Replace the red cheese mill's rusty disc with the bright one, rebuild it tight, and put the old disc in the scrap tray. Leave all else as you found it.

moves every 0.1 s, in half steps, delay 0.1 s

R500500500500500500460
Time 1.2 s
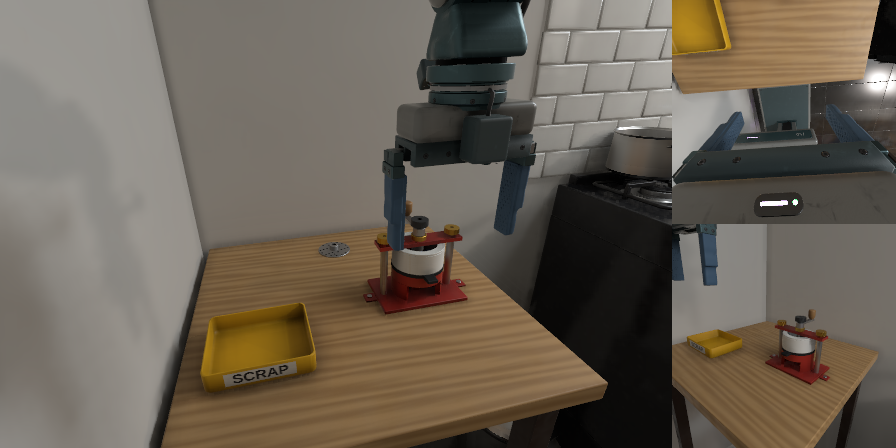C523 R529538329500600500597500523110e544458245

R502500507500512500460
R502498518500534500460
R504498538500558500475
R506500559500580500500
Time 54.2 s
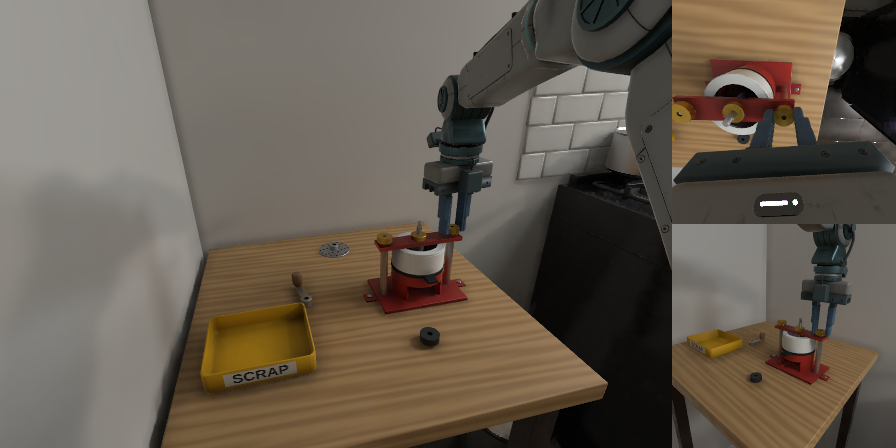C523 R551569397500600500584500554025e557489311

R500500500499378499500
R499500501499378501500
R499500501499378501500
R499500501499380501500e533512502
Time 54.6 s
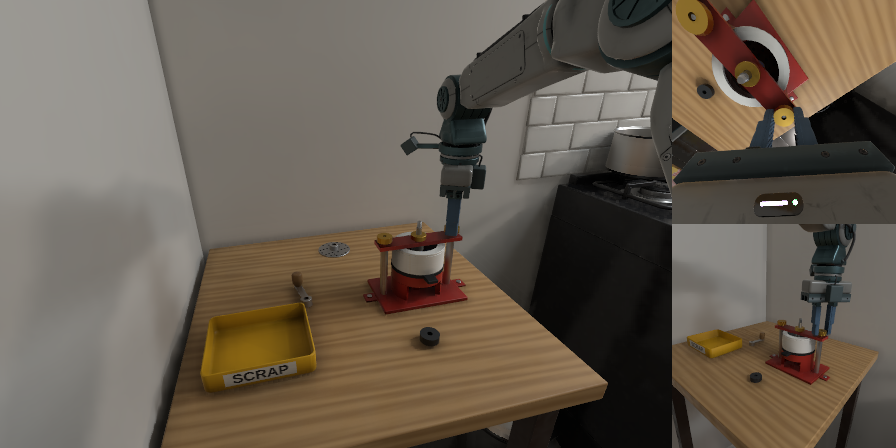C523 R551568397500600500514500599025e562491311

R499500501499380501500
R499500501499378501500
R499500501500378500500
R499500501500380500500
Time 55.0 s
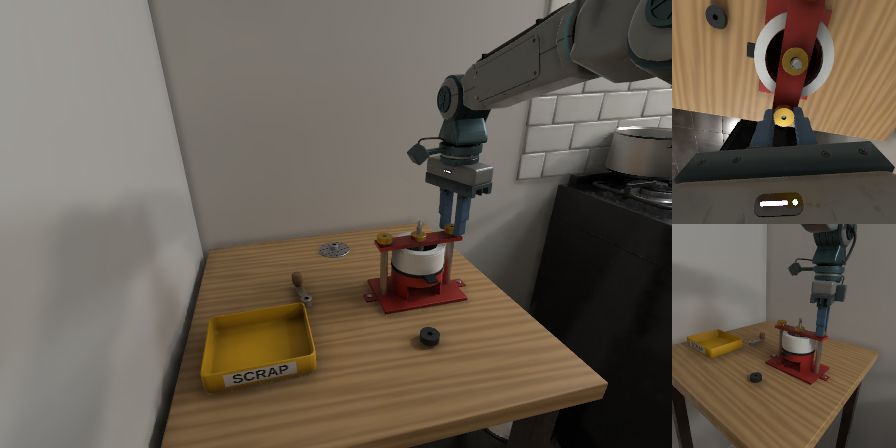C523 R551568397500600500434500575025e569493312

R499500501500388500500
R499500501500426500500
R499500501500470500510
hold
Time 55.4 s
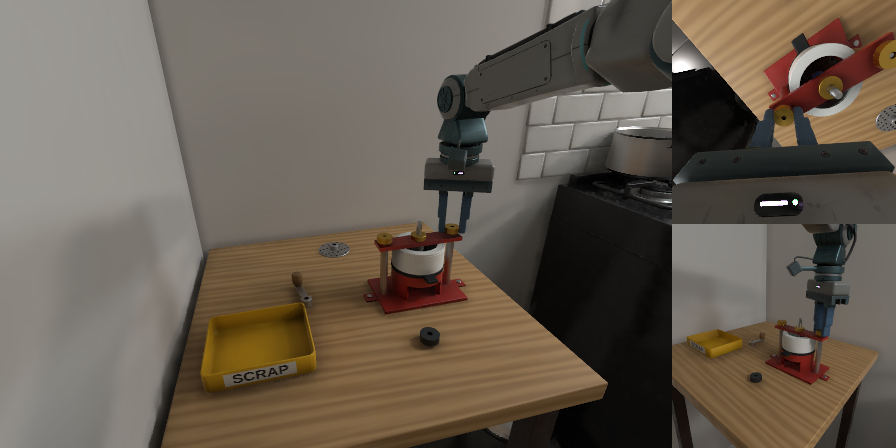C523 R551568397500600501402500521028e572495312

hold
hold
R500500500499508499500
R500500500500548500500
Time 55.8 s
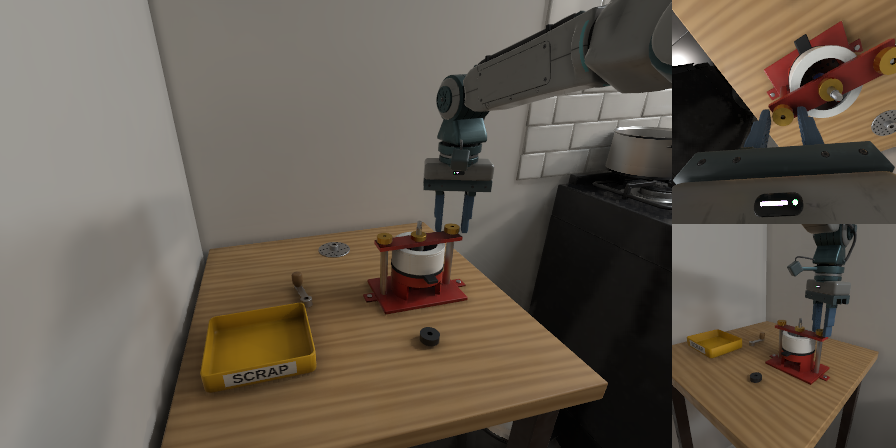C523 R551568397500600501402500521035e571495312

R500500500500590500500
R500500497500614500500
R499500499500620500500e479490497
R499500499500622500500
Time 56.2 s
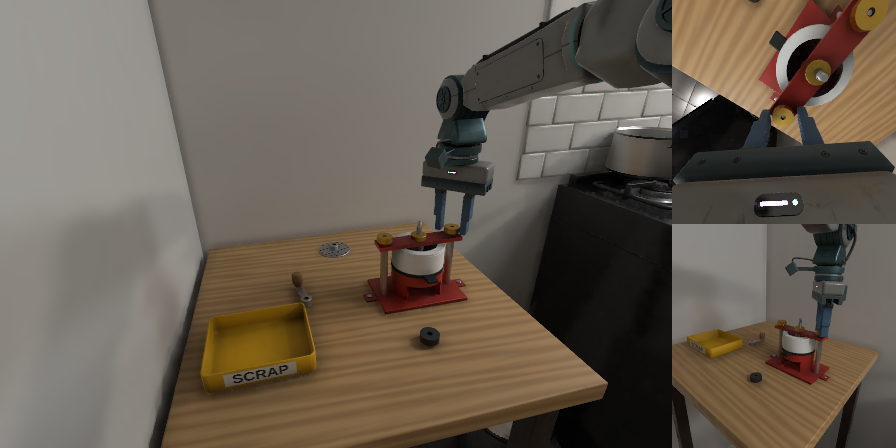C523 R551568397500600500433500574035e567492312

R500500500500622500500
R500498500501622499500
R500498500501622499500
R501500499500622500500
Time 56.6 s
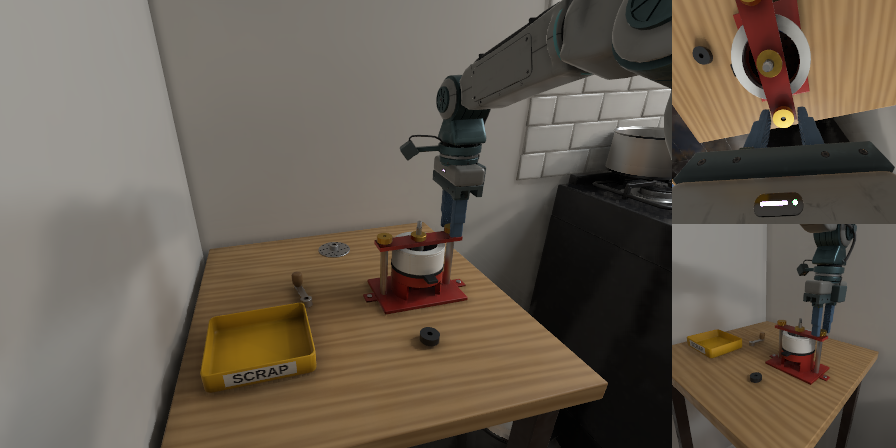C523 R551568397500600500513500599035e561490311

R500500500500620500500
R500500500500620500500
R500498500500622500500
R503500500500622500500
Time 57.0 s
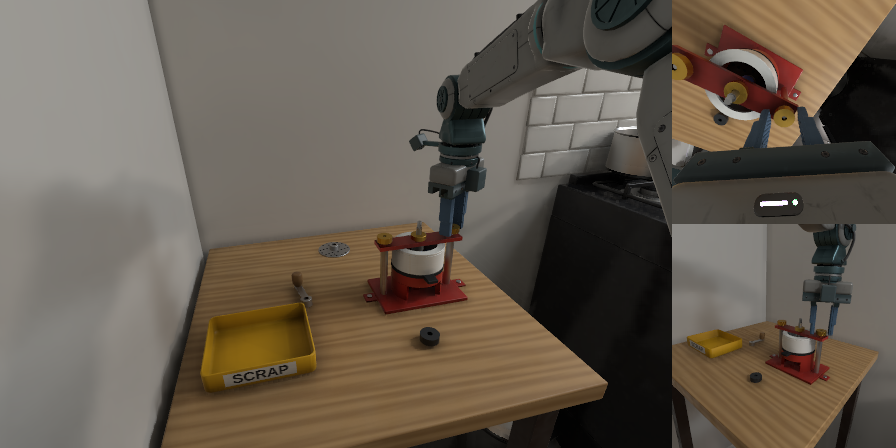C523 R551569397500600500583500555035e556489311

R501500501500620500500
R500500500500620500500
R500498500501622499500e479496500
R501498499501622499500
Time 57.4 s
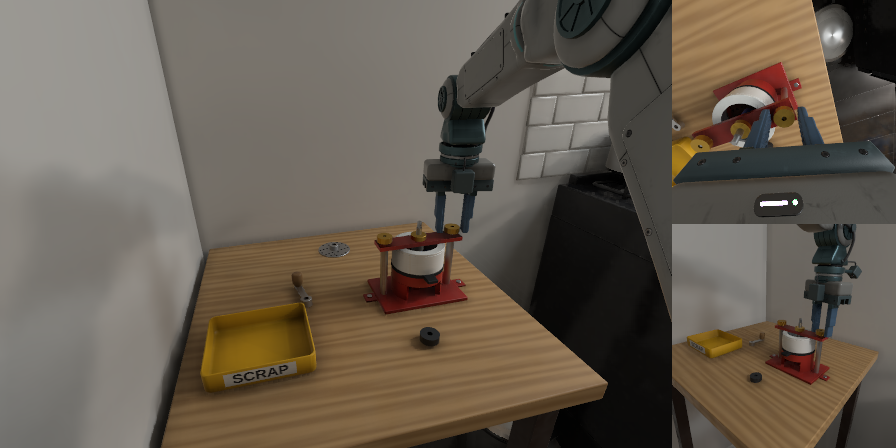C523 R551569397500600500596500473035e550488312

R501500499500622500500
R500500500500620500500
R500500500500620500500
R500500500500620500500
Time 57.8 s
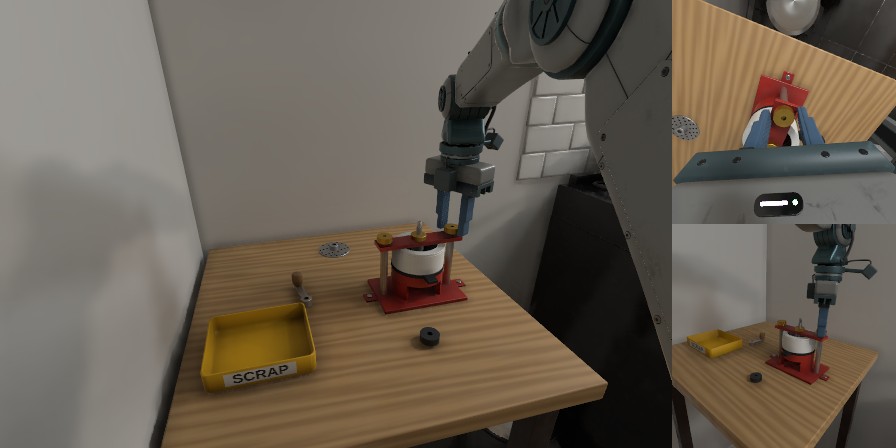C523 R552568397500600500543500410035e545488312

R500500500500614500500
R500500500500574500500
hold
hold
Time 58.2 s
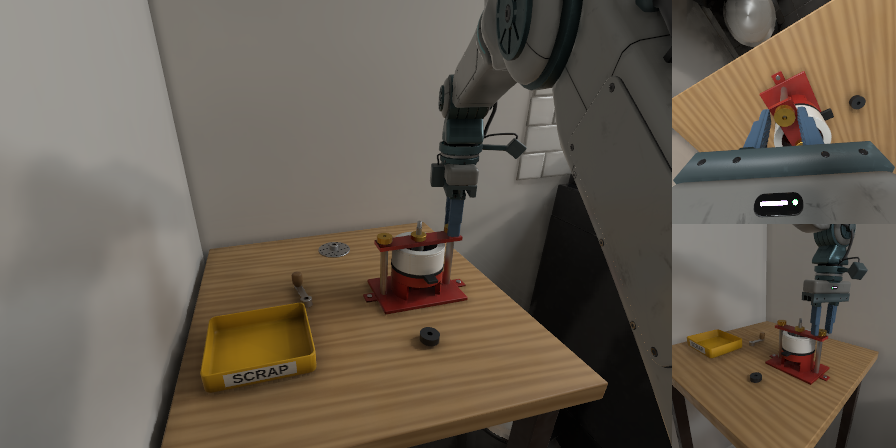C523 R552568397500600500479500402035e542489312

hold
R500500500500500500482
R500500500
hold
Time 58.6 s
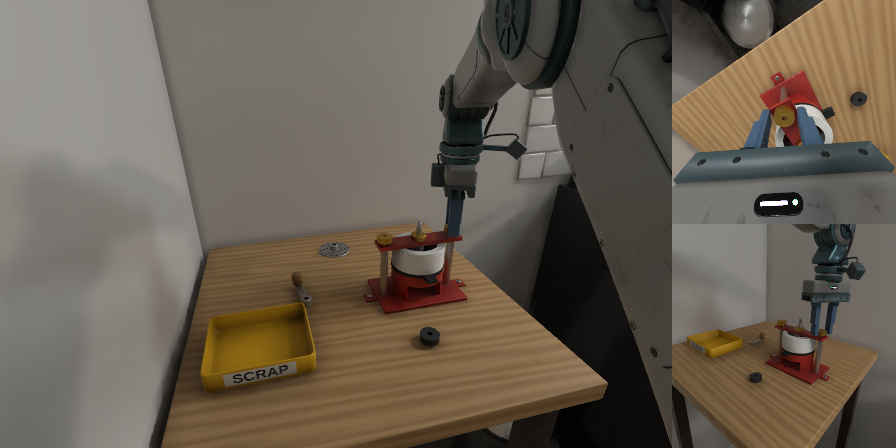C523 R551568397500600500479500402025e542489312

hold
R500500500500492500500
R500500500500452500500
R500500500500410500500
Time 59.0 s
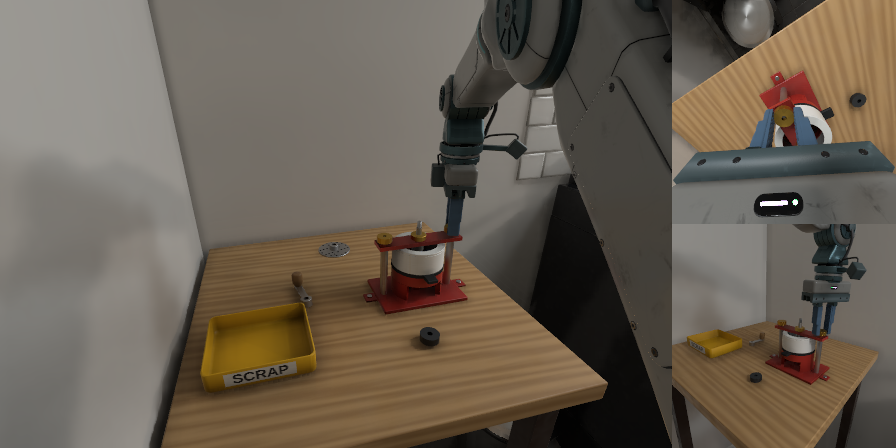C523 R551568397500600500492500400025e542489312

R500500500500386500500
R500500500500380500500
R500500500500378500500
R500500500500378500500
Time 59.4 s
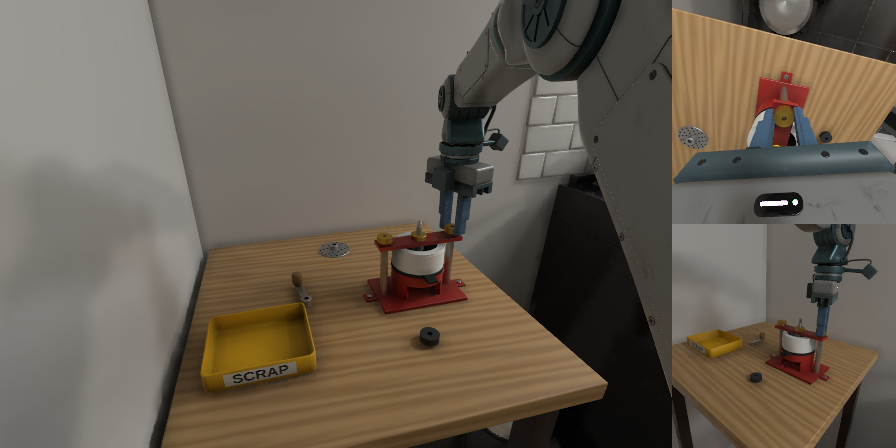C523 R551568397500600500568500426025e547488312

R500500500500378500500
R500500500499378501500
R499500499499378501500
R499500499500378500500
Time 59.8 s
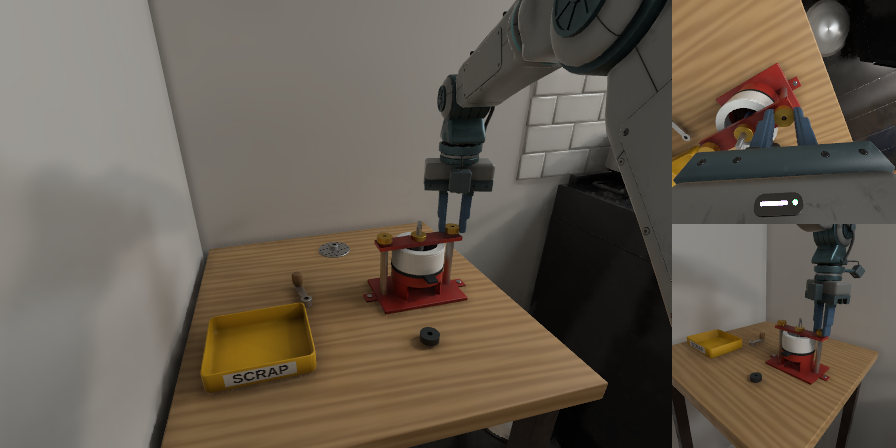C523 R551568397500600500600500503025e553488311

R499500499500378500500e533504499
R499500499497380500500
R499500499497380500500
R499500499499378501500
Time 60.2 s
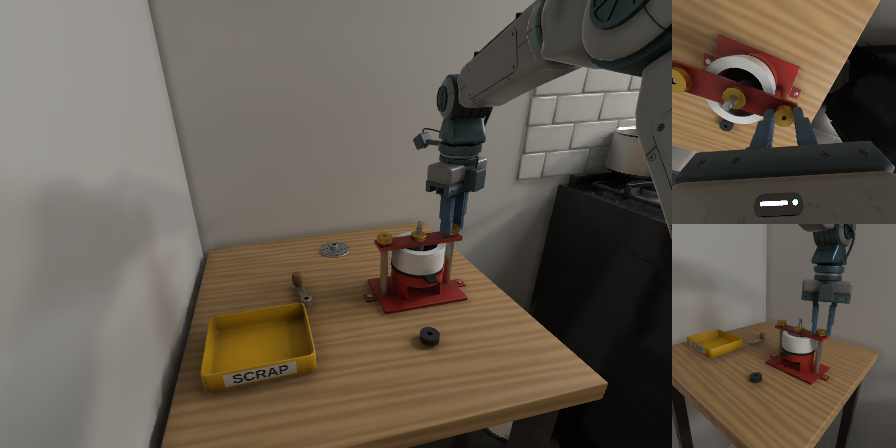C523 R551568397500600500563500578025e559489311

R499500499499378501500
R499500499499378501500
R499500499499378501500
R500500500499378501500
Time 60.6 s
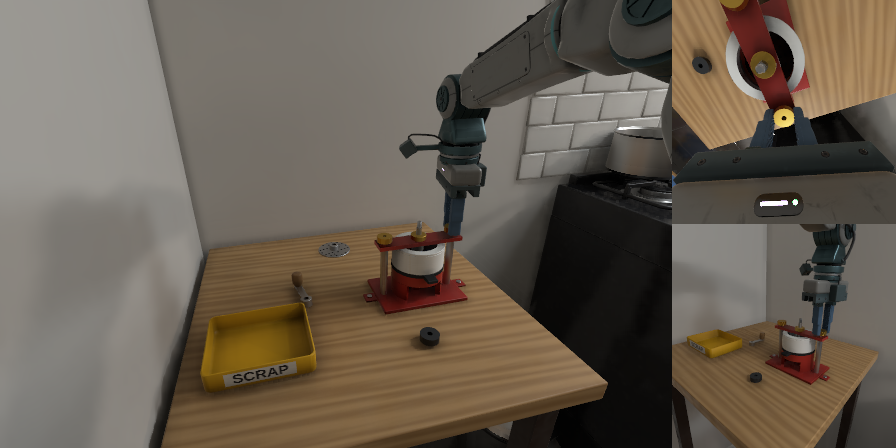C523 R551568397500600501482500598025e564491311

R500500500499380501500
R500500500497380500500
R500500500499380499500e531518504
R500500500500388500500
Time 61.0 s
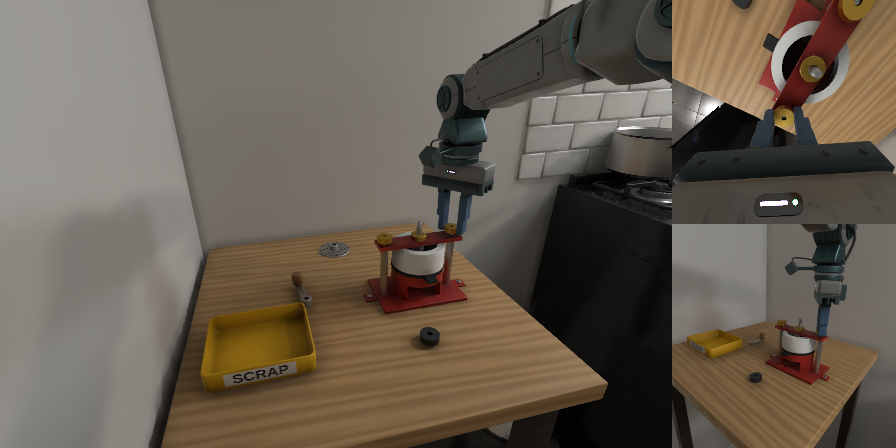C523 R551568397500600500414500551025e570493312

R499500501499426501500
R499500501500470500510
hold
hold
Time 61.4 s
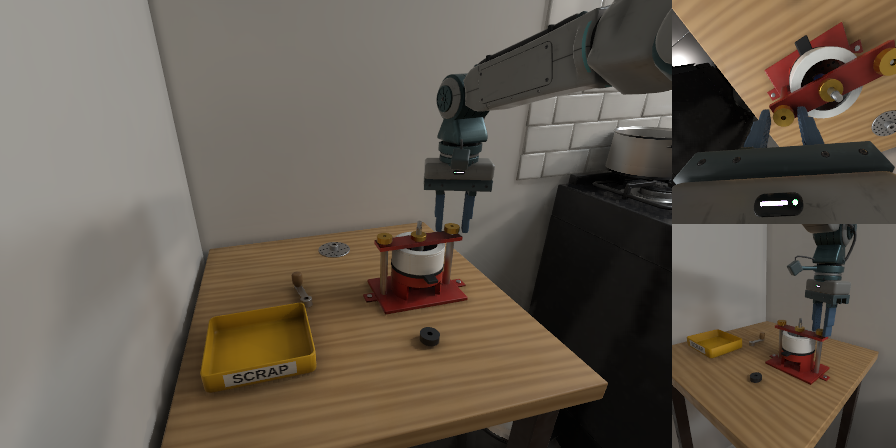C523 R551568397500600501402500520035e572495312

hold
R500500500499508501500
R500500500500546500500
R500500500500590500500
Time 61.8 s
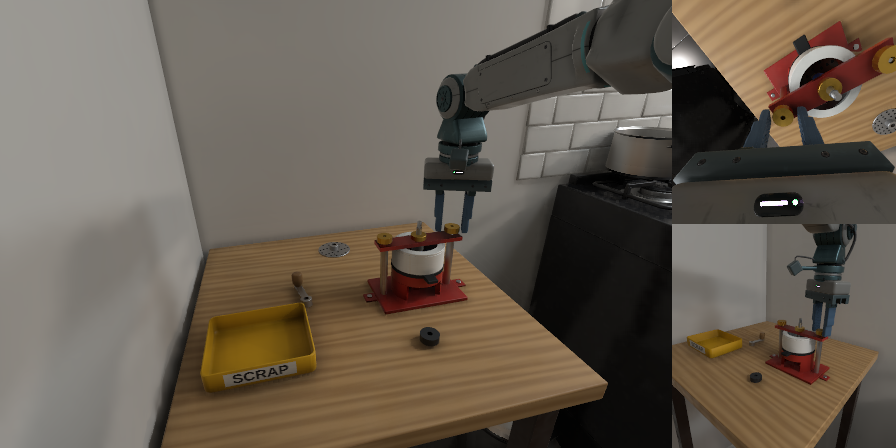C523 R551568397500600500405500532035e571495312

R499500499500616500500
R500500500500622500500
R500500500500622500500
R500500500501622499500
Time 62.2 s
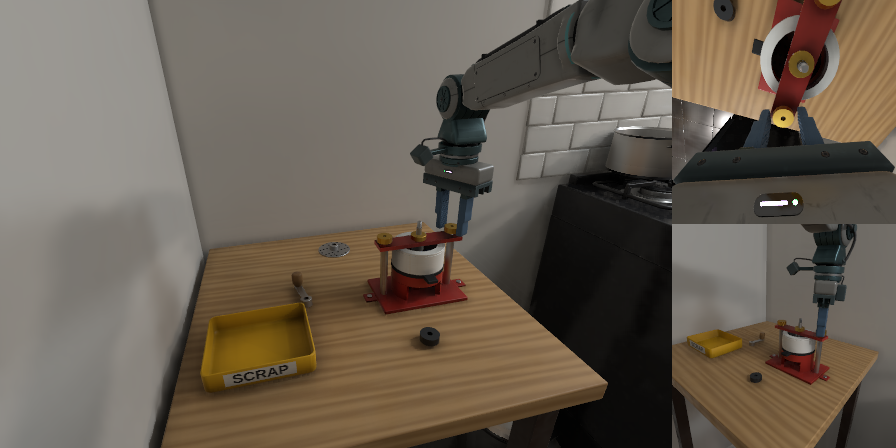C523 R551568397500600500460500592035e566492312

R500498500501620499500
R500498500500620500500
R501500499500622500500
R501500499500622500500
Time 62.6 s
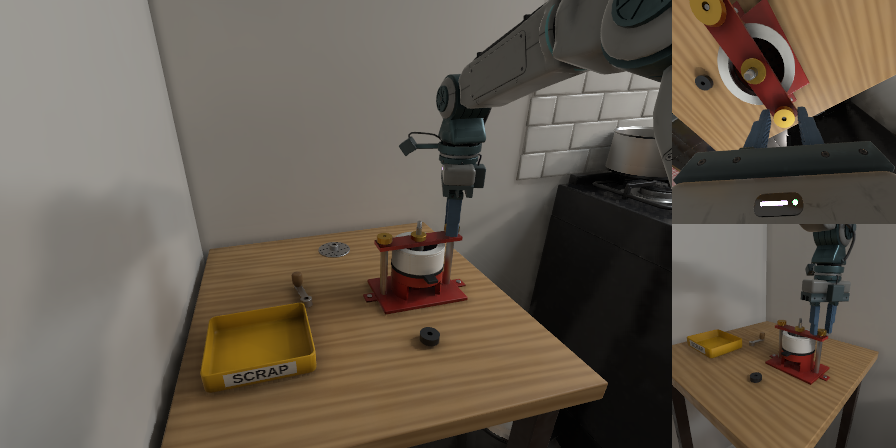C523 R551568397500600500544500590035e560490311

R500500500500622500500
R500500500500620500500
R500500500500620500500e479496500
R500498500501622499500
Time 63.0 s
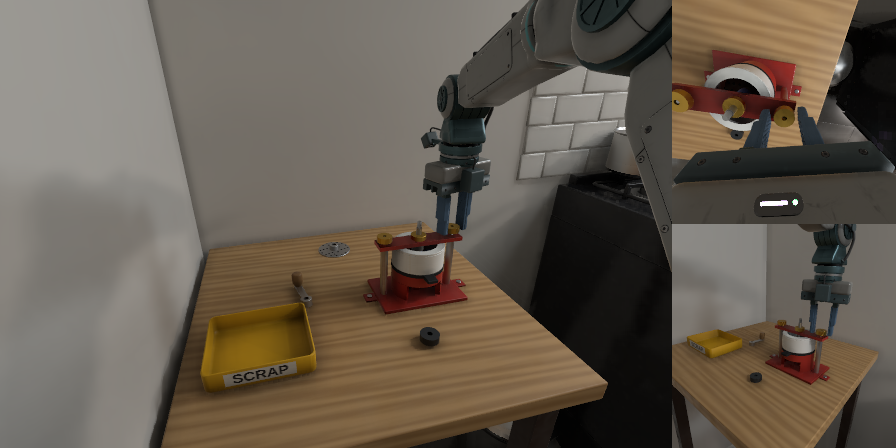C523 R551568397500600500597500526035e554489311

R501500501500622500500
R500500500500622500500
R501500499500620500500
R501498499500620500500
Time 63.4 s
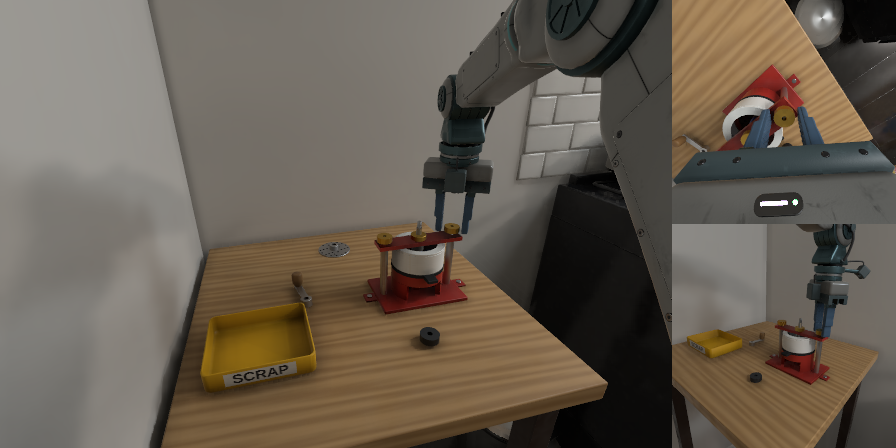C523 R551568397500600500583500444035e549488311

R500500500500622500500
R500500500500622500500
R500500500501620499500
R500500500501612499500
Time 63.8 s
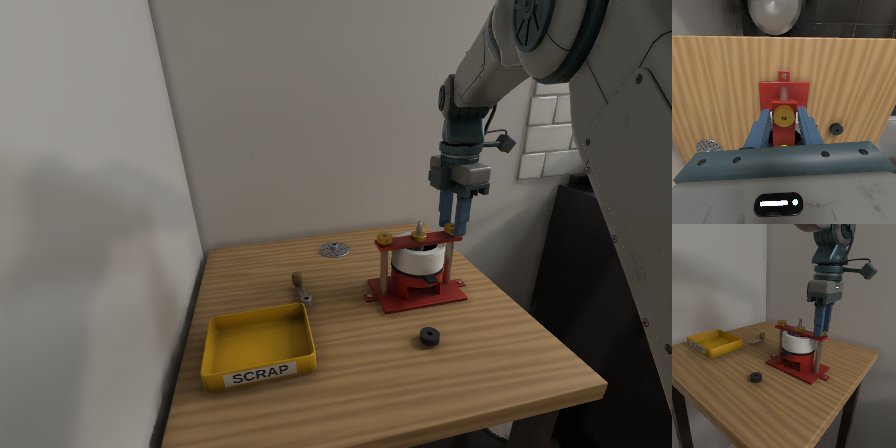C523 R551568397500600500512500401035e543488312

R500500500500572500500
R500500500500530500500
hold
hold
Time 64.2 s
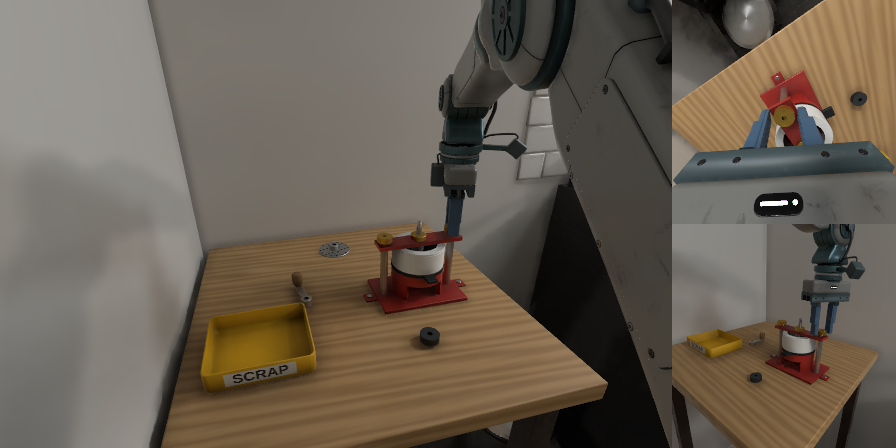C523 R551568397500600500479500402035e541489312

R500500500500498500482
hold
hold
hold
R500500500500492500500
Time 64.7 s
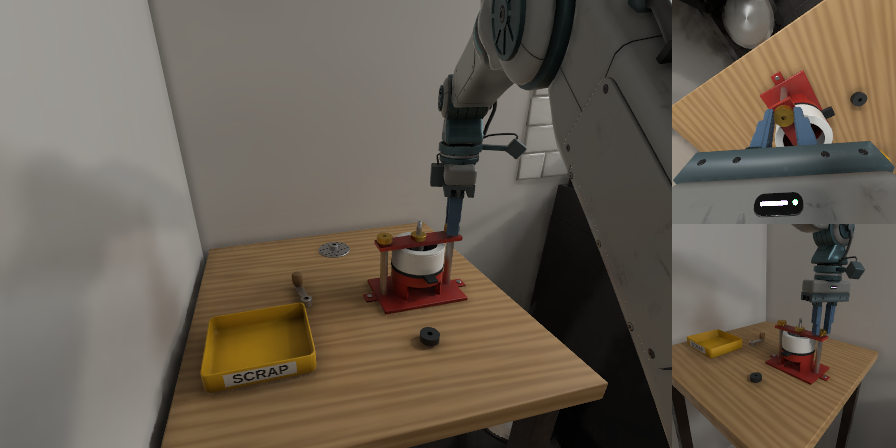C523 R551568397500600500480500402025e541489312

R500500500500454500500
R500500500500410500500
R500500500499384501500e534498498
R500500500499380501500
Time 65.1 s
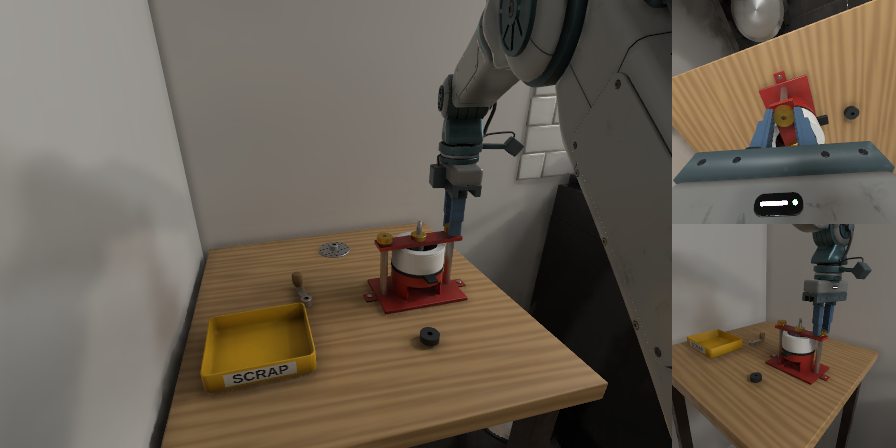C523 R551568397500600500521500402025e545488312

R500500500499380501500
R500500500499378499500
R500500500499378499500
R500500500497378500500
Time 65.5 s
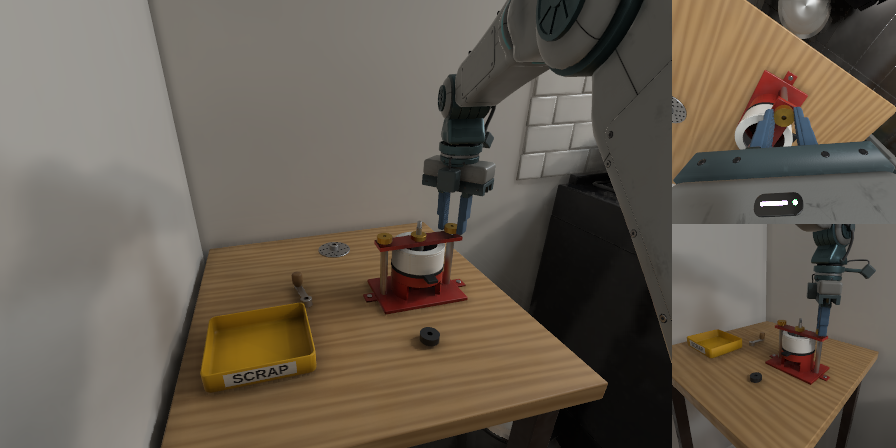C523 R551568397500600501588500452025e550488311

R500500500497378500500
R499500499499378501500
R497500500500380500500
R497500500500380500500
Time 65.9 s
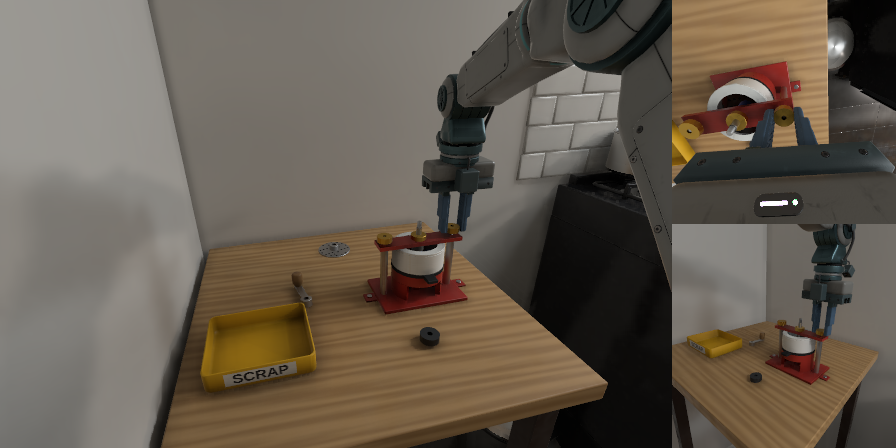C523 R551568397500600500594500535025e556489311

R497500500499378501500
R497500500499378501500
R497500500499378501500e533510502
R497500500499378501500
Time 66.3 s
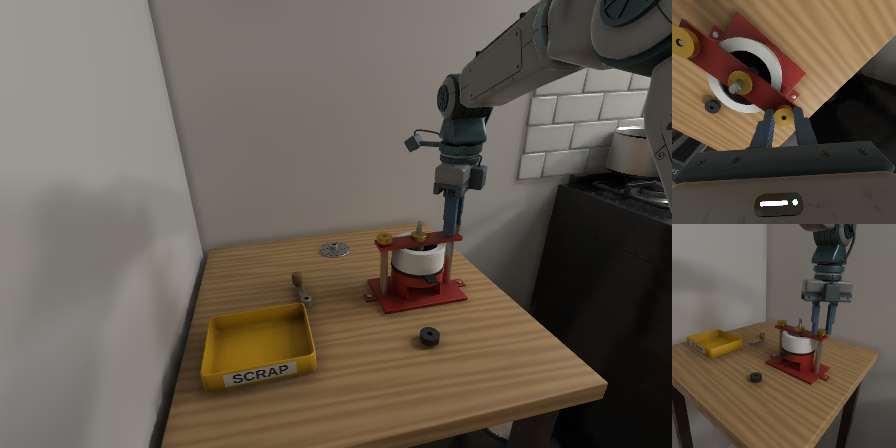C523 R551568397500600500535500594025e561490311

R497500500499378501500
R497500500497378500500
R497500500497380500500
R499500501499380501500
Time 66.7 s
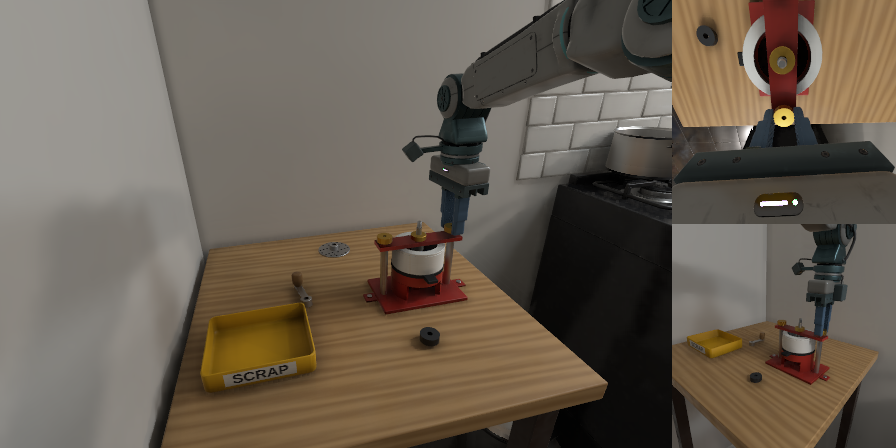C523 R551568397500600500452500588025e567492312

R499500501499378501500
R500500500500386500500
R500492500500428500500
R497488500500472500500
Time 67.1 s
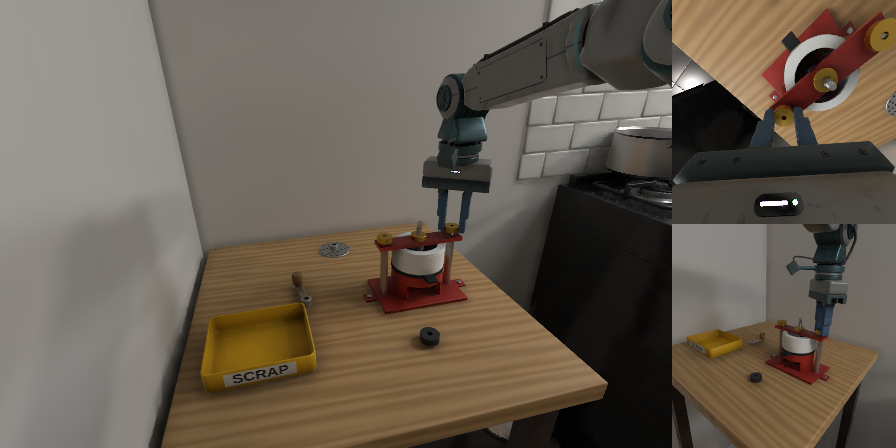C523 R551568397500600500403500526025e571494312

R499490501
hold
hold
hold
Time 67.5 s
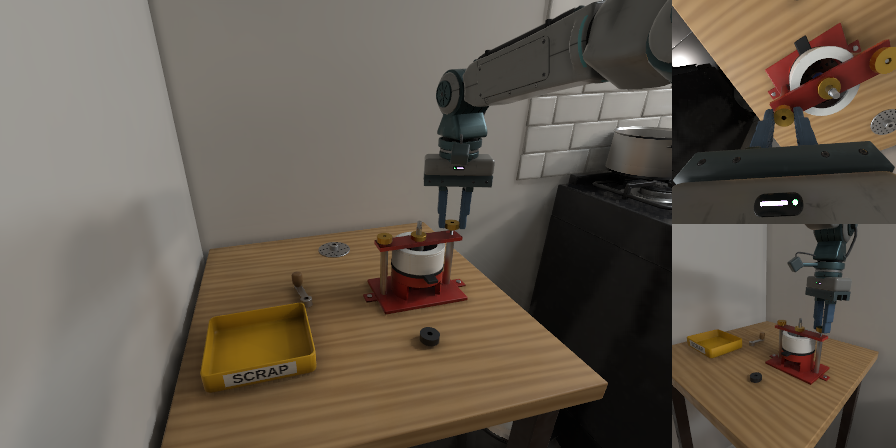C523 R551566397500600500402500521025e571494312

R500490500
R499482499501502501500
R498478490501520501500e502488489
R499484480500544500500e500480482
R499494467499570499500
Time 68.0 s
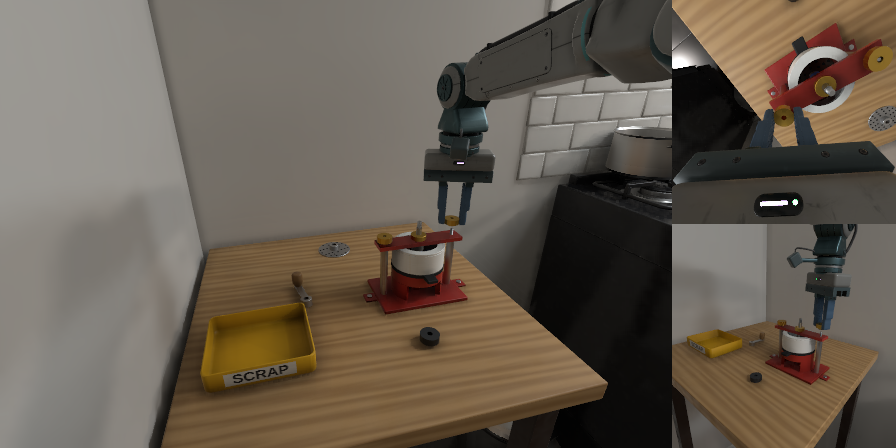C523 R551563396500600500405500530025e571492310

R497506455500588500500
R494516447500596500500
R497524444500598500500
R495530445500598500500
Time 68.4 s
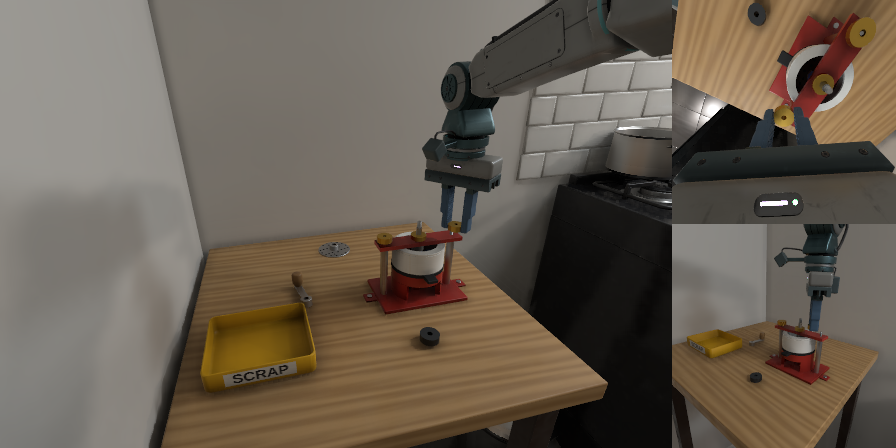C523 R550565387500600500439500579025e568483302

R496532448500598500500
R496534451500598500500
R496538453499598499500
R496542453499598499500
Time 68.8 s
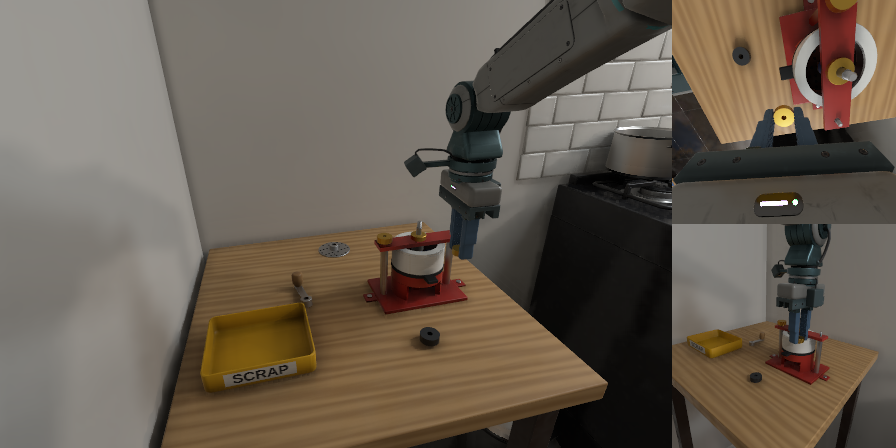C523 R550572376500600500504500600025e562477296

R496546456500598500500
R496550462500598500500
R498552469500598500500
R498554475500596500500
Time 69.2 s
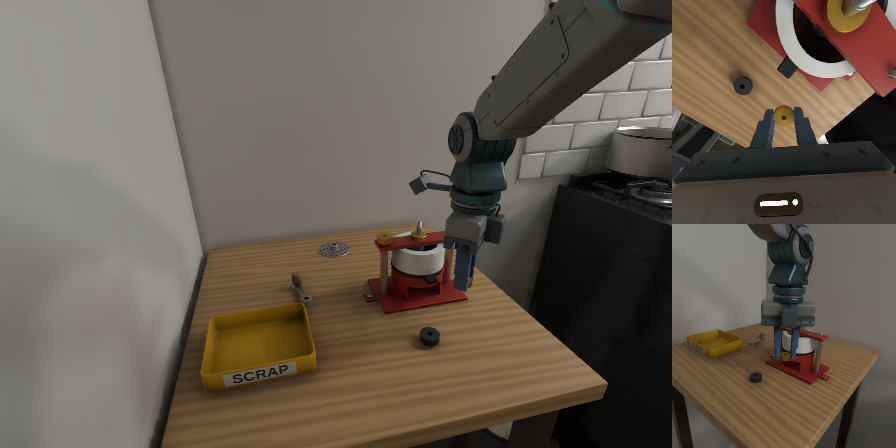C523 R549582368500600500568500574025e557475295

R497552479500594500500
R498546487500580500500
R500540494500562500500
R500534497500534500500
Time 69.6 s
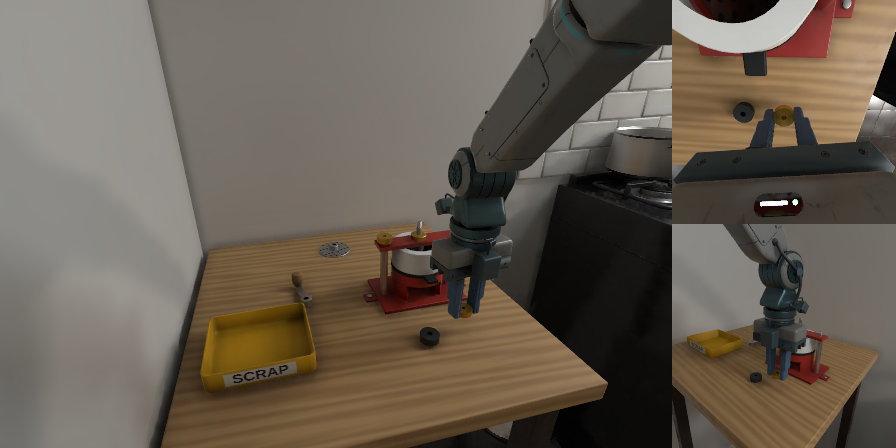C523 R549592364500600500598500522025e553477298

R501530499
R500522500500502500500
R500516500
hold
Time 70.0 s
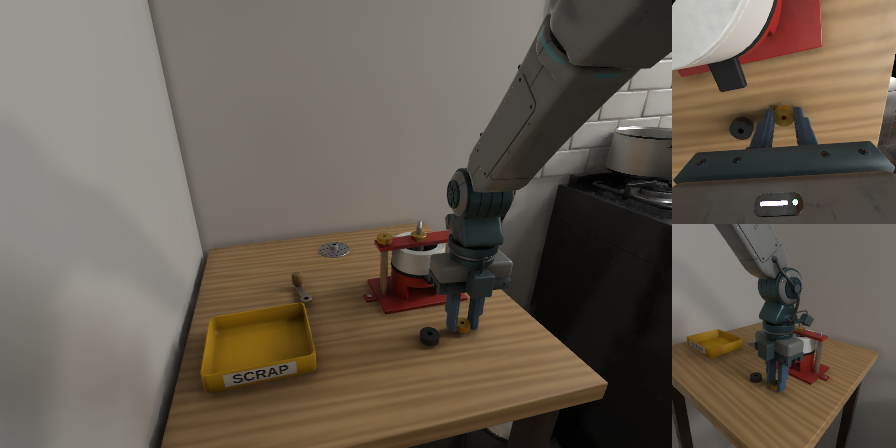C523 R549598364500600500599500511025e552478301

R500504500
hold
hold
R500504500500500500515
hold
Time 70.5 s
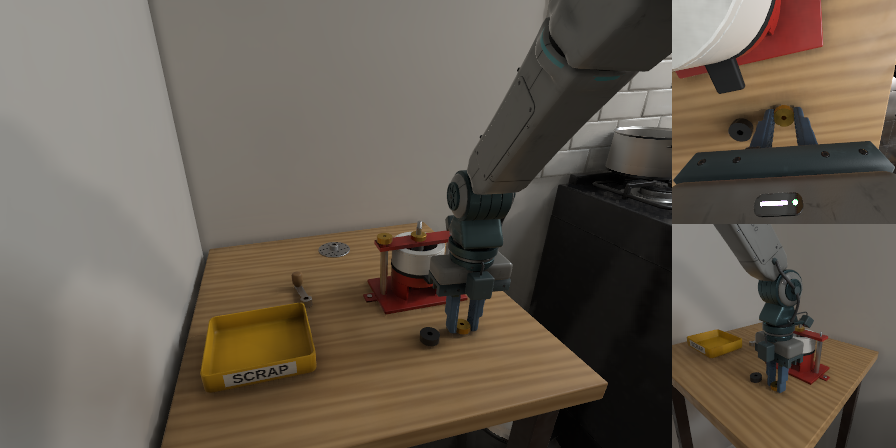C523 R549598364500600500599500511030e552478301

hold
hold
R500488500
R500470500
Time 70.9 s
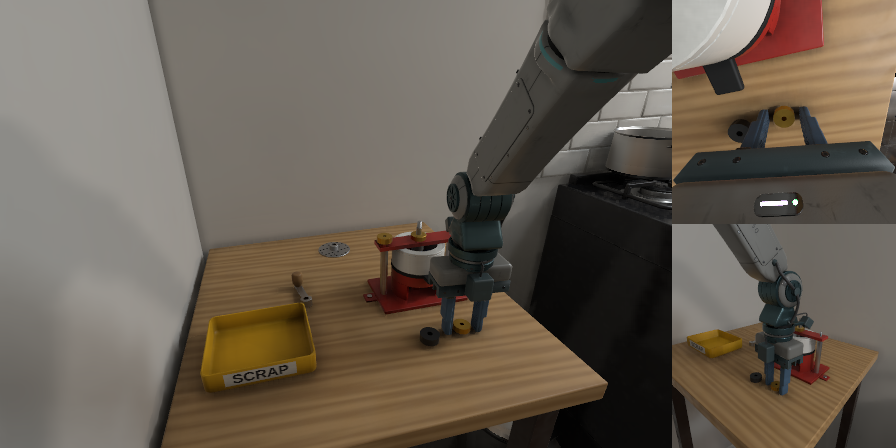C523 R549598364500600500599500511040e552478301

R500448500501512499500
R499434501501534499503
R493426505500560500500
R488422511500584500500e480480469
